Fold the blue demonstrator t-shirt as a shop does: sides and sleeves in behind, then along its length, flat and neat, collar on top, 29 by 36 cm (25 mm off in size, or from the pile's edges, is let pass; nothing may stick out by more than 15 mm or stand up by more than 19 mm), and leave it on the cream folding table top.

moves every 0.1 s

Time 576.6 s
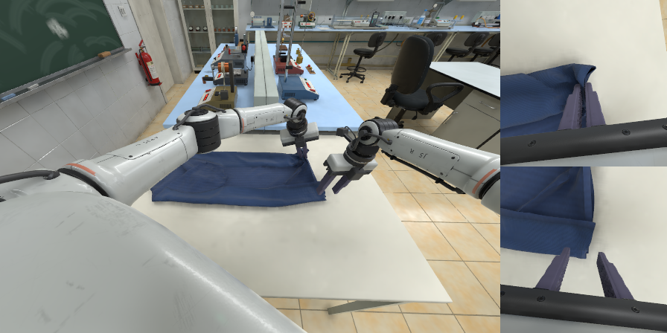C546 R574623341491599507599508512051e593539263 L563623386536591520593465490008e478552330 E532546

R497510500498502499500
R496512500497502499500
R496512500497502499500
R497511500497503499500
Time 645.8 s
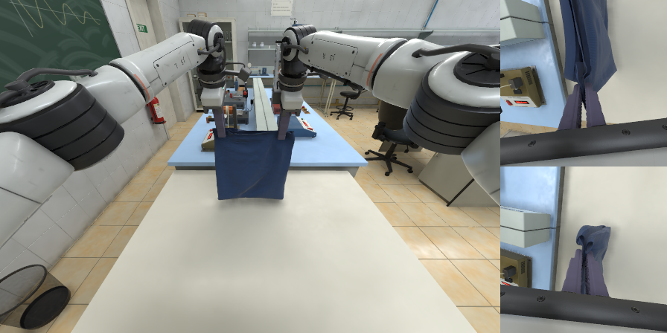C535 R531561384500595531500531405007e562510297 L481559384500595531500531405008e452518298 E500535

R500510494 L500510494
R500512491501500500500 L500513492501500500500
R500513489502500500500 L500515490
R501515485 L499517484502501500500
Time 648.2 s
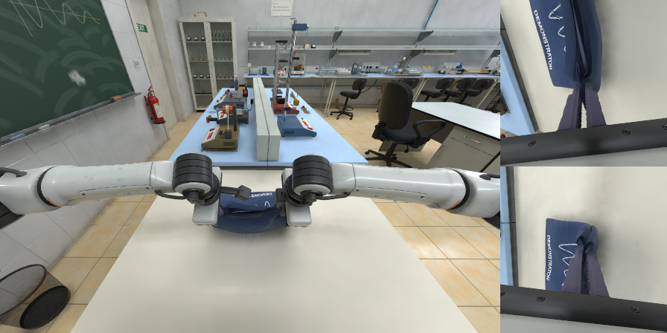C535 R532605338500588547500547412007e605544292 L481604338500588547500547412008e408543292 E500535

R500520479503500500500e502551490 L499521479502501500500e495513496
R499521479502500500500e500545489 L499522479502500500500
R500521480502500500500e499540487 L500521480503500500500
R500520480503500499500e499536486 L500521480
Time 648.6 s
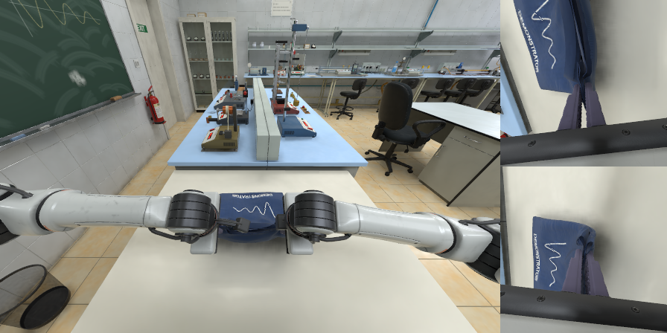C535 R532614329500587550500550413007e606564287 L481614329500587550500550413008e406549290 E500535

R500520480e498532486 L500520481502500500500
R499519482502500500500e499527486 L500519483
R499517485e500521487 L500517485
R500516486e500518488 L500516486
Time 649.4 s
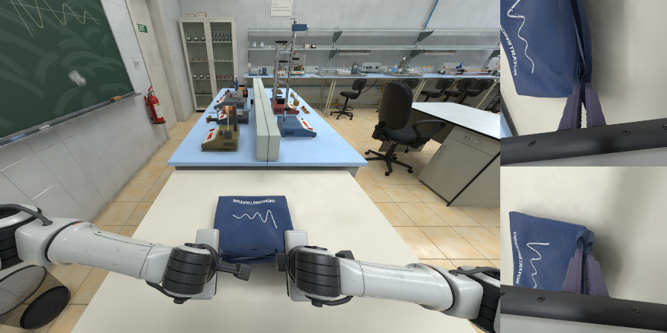C535 R532628316500586552500552414007e605583276 L481628316500586551500551414008e407559289 E500535

R500507489e500509492 L499508489
R500506490e499508493 L500505491
R500505491e499508493 L500505491500500500500
R500504491e499507493 L500505490
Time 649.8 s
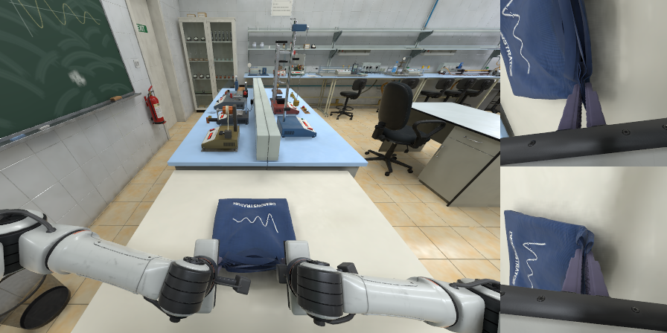C535 R532631312500585552500552415007e605587272 L481631312500586551500551414008e408561288 E500535

R500504491e499507494 L500504491
R500503493e499505496 L500502494
hold
R500500499499500500500
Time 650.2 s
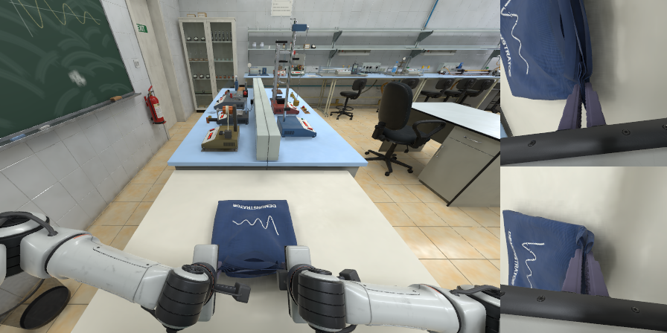C535 R532631309500585552500552415007e605589271 L481631310500586552500552414008e408563288 E500535

hold
hold
E500512
E500537
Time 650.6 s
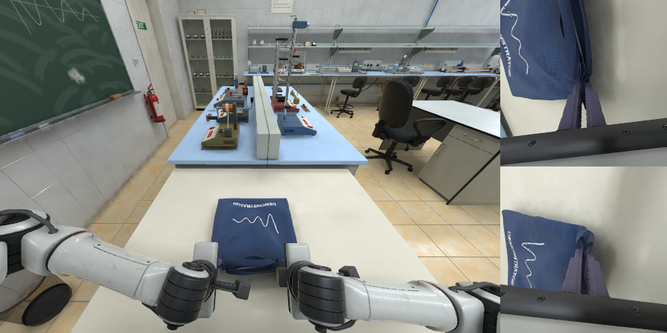C537 R532631310500586552500552414007e605588271 L481631310500586551500551414008e408562288 E500536

E500566
E500582
R500501500 E500576
E500551
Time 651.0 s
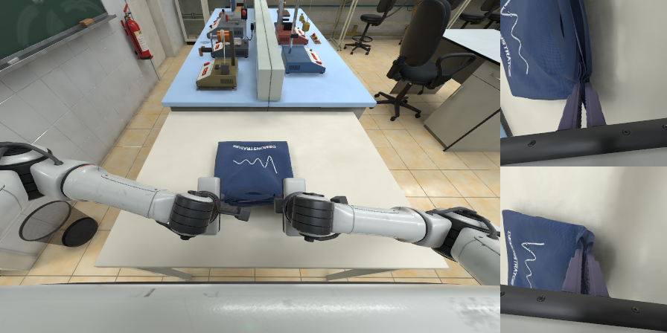C555 R532625314500586552500552414007e605582275 L481625314500586551500551414008e408556292 E500555

hold
hold
hold
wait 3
R500501499499500500510 L500501499499500500500
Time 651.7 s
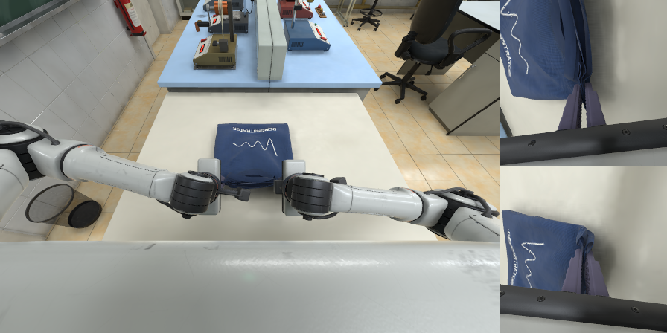C558 R532624315500586552500552414007e605581276 L481624315500586551500551414008e408555293 E500558

R500501498498500500511 L500501498498500500510
R500501498497500500500 L500501497498500500500
R500501498497500500513 L500501497497500500518
R500501496496501500500 L500502495495500500500
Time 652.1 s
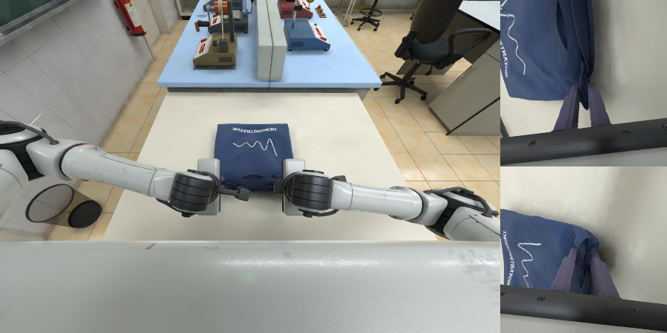C558 R532624314500588548501548412027e605581276 L481624313500587548500548413026e408555293 E500558

R500501495494501500508 L500501495494500500509
R500501494493500500500 L500500495494500500500
R500500494494500500509 L500500494493500500509
R500500494494500500500 L500500494493500500500
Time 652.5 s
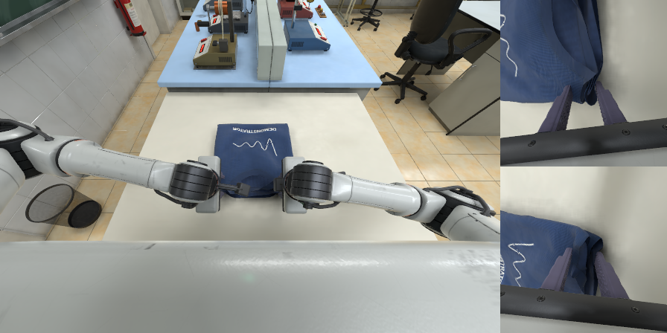C558 R532625311500592540500540408043e604581277 L481625311500592540500540408044e407554293 E500558

R500500494494500500508 L500501494494500500508
R500500493494500500500 L500501493494500500500
R500500493494500500509 L500500493494500500508
R500501494494500500500 L500500493494500500500
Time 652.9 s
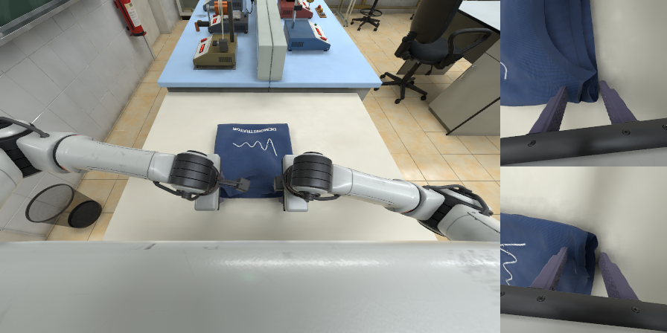C558 R532625308500595531500531405060e603581278 L481625308500595531500531405060e407553293 E500558

R500500494494500500504 L500500493494500500504
R500500493495500500500 L500500494495500500500
R500500494497500500504 L499501494497500500504
R500500494498500500500 L499501494498500500500
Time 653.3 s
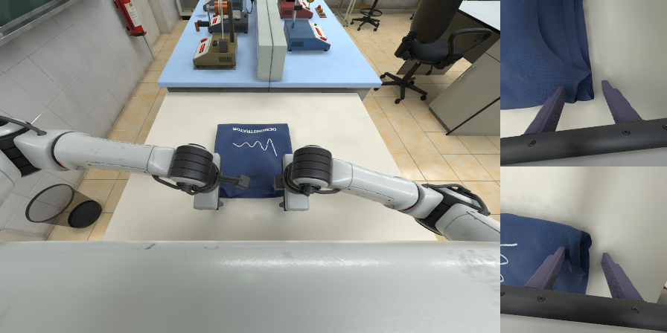C558 R532625305500597524500524403068e602581278 L481625305500597524500524403068e406553293 E500558

R500500493498500500504 L500500493498500500504
R500500494498500500500 L500500494498500500500
R500500495498500500500 L500500494498500500500
R500500496
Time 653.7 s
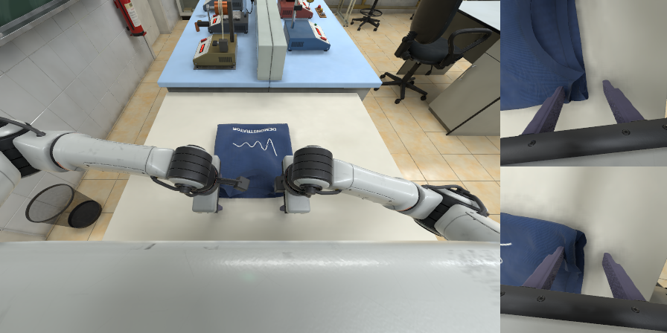C558 R532625303500598522500522402072e602582278 L481625303500598521500521402072e406553293 E500558

R500500498499500500500
hold
hold
hold
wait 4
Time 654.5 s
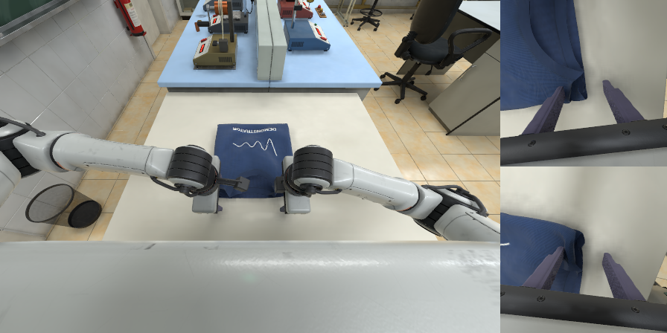C558 R532625302500598521500521402072e602582278 L481625302500598521500521402072e406553293 E500558

hold
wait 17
R501495502499500500495 L500495501498500500495
R501490504497500500490 L500489503497500500490
R501488505496500500500 L500488505497500500500
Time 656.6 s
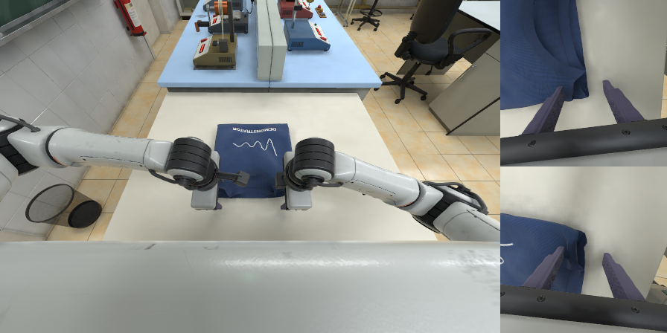C558 R532622303500598518500518402072e602581279 L481622303500598518500518402072e406552293 E500558

R501489504496500500483 L500489505496500501484
R501492505497500500500 L500492506496500501500
R501494506497500500494 L501495506496500500494
R500495507496500500500 L500496507496500499500
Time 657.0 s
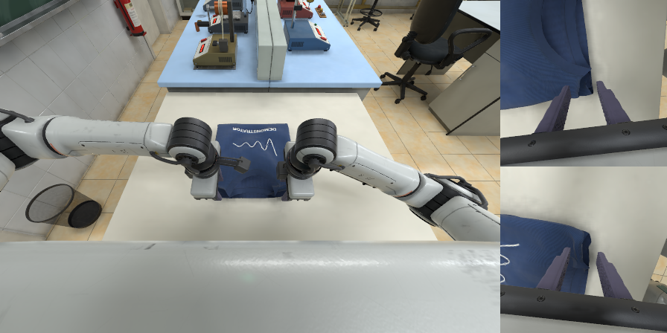C558 R532618306500599513500513401049e601579281 L481619306500599512500512401050e406549294 E500558

R500497507496500500493e499493506 L500496507497500500493
R500497507496500500500e501491507 L500496507497500500500
R500497507497500500500e501491507 L501497507496500500500
R500499505498500500500
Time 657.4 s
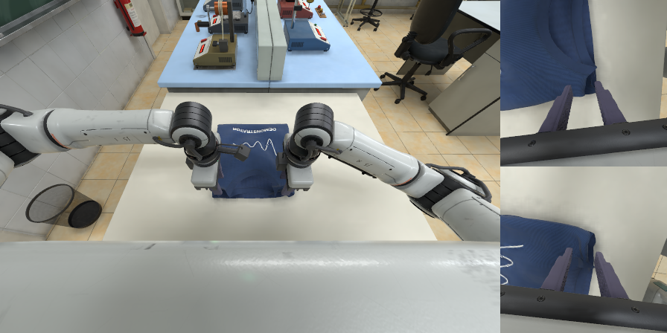C558 R532617309500600507500507400042e600576284 L481618309500600507500507400043e407548294 E500558

L500500501
hold
hold
R499506499502500500500 L499506500
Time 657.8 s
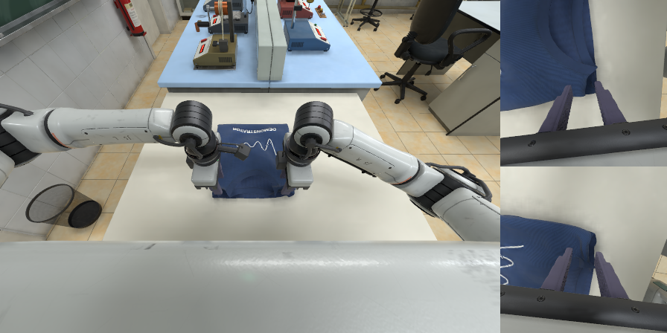C558 R532618309500600507500507400042e600576285 L481618309500600507500507400043e407548295 E500558

R499512499503500500500 L499511500
R499513500503500500500 L499513500499500500500
R500512500503500500500 L500511500499500500497
R499510500503500500500 L500509500
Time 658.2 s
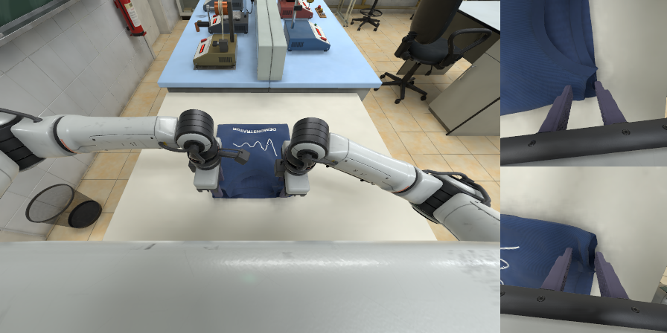C558 R532623309500599512500512401042e601578282 L481623309500600506500506400043e407550294 E500558

R499508500503500500495 L500508500500500500493
R499505502503500500500 L500505501
R500502503503500500489 L500501503501500500495
R500500503504500500500 L500500503502500500500
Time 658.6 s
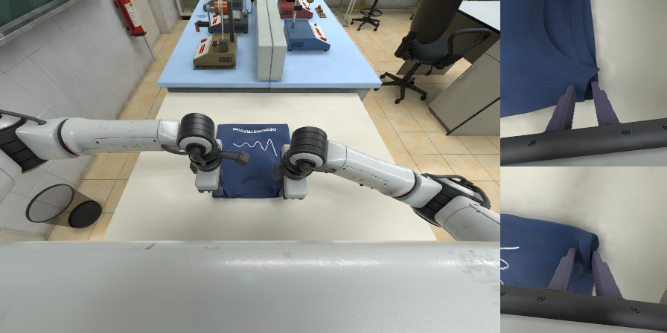C558 R532625310500599517500517401031e602579281 L481625310500600507500507400031e407551294 E500558

R500500503504500500493 L500500503503500500494
R500500504503500500500 L500500503504500500500
R500500504503500500494 L500499504505500500494
R500500504503500500500 L500499504506500500500
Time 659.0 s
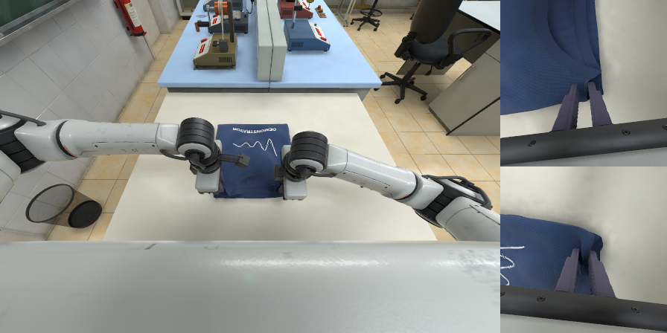C558 R532625311500598522500522402018e602579281 L481625311500599513500513401019e407551294 E500558

R500499503503500500493 L500499503506500500493
R500499503503500500500 L500500503506500500500
R500499503503500500496 L500500503507500500496
R501499504503500500500 L499499504507500500500
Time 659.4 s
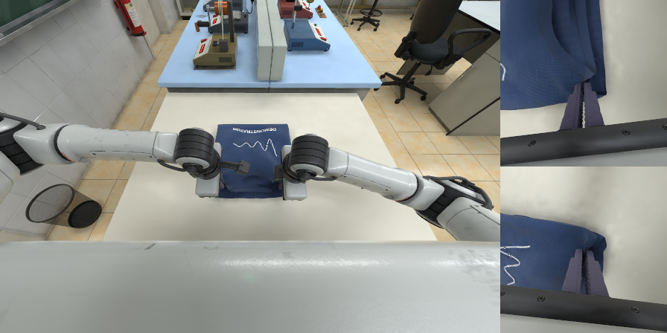C558 R532625313500596526500526404007e603579280 L481624312500597523500523403005e406552293 E500558

R501499503502500500497 L500499503506500500497
L500499502504500500500
R500500501501500500500 L500500500502500500500
L500500500
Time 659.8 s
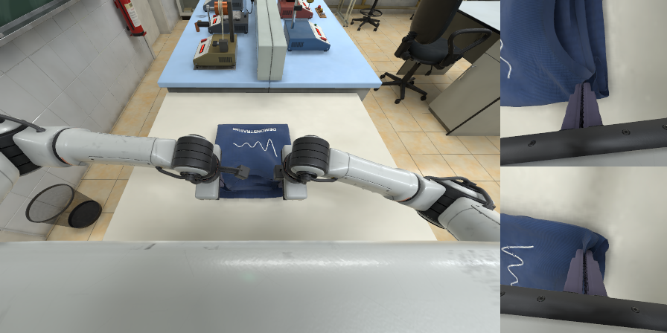C558 R532624313500596528500528404004e603579280 L481624313500596528500528404003e406552293 E500558

R500500500501500500500 L500500500501500500500
hold
L500500500
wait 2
R500497499501500500500 L500497500501500500500
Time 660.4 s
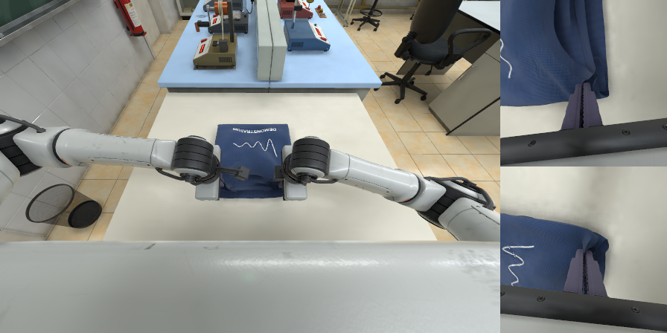C558 R532624313500596529500529404004e603579280 L481624313500596529500529404003e406552293 E500558

R500494498502500500500 L500494499502500500500
R500493499503500500500 L500493498503500500500
R500492499503500500490 L500493499503500500500
R500492499502500500500 L500493499502500500500e500494502
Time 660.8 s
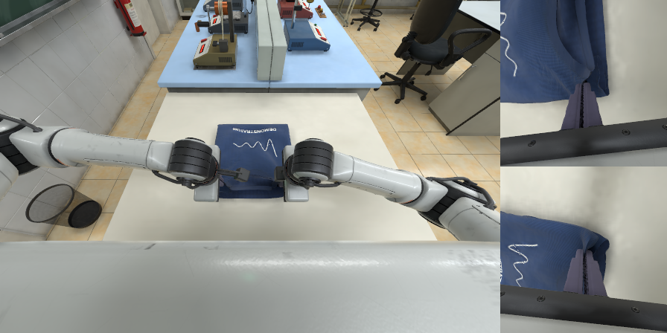C558 R532621313500595533500533405004e603578280 L481621312500595532500532405003e406551293 E500558

R500493499502500500500 L500493499502500500500
R500495499 L500496499
hold
hold
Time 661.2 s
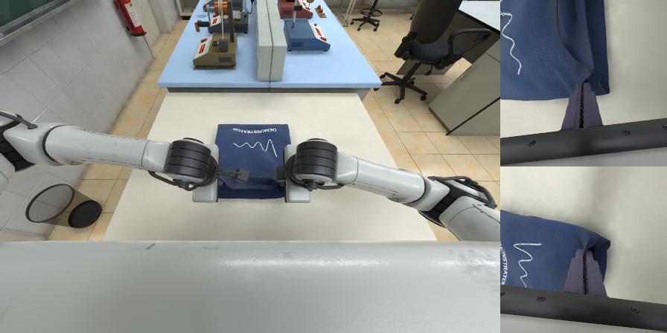C558 R532619312500594534500534406004e603578281 L481619312500594534500534406003e406550294 E500558

hold
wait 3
R500496499 L500495499
R500492498 L500491498
R500490497 L500490498
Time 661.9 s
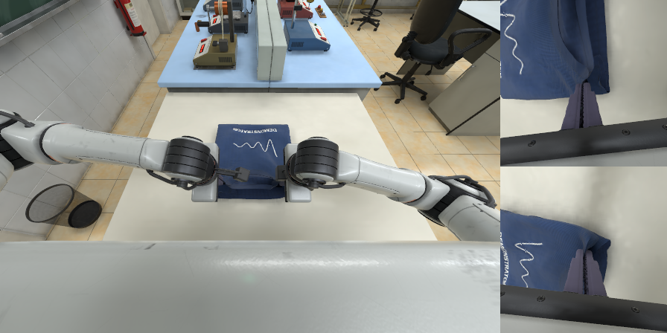C558 R532617312500594534500534406004e603578281 L481617312500594534500534406003e406549294 E500558

R500490498 L500491498
R500490498 L500490498
R500490497 L500490497
R500490498 L500490497
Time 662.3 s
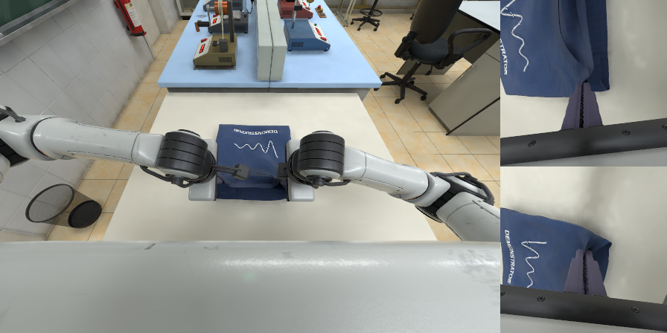C558 R532613311500594534500534406004e602577283 L481613311500594534500534406003e406547294 E500558

R500491498 L500491498
R500494499 L500495499
hold
R500500500
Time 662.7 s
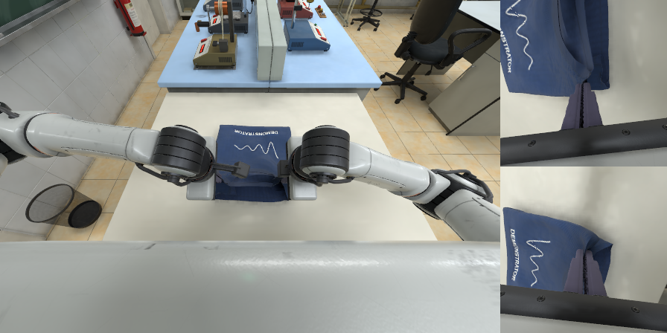C558 R532610310500594534500534406004e601576284 L481611310500594534500534406003e406546295 E500558

hold
hold
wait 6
R500508499499500500500
R500515498498500500500
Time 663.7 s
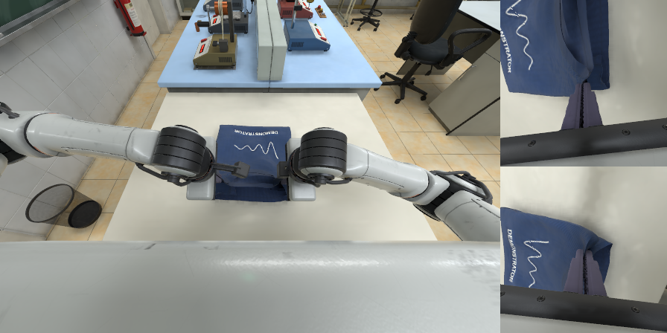C558 R532613310500594533500533406004e601577283 L481611310500594534500534406003e406546295 E500558

R500517498498500500500
R500514498498500500510
R500510498497500500505
R500507498496500500512
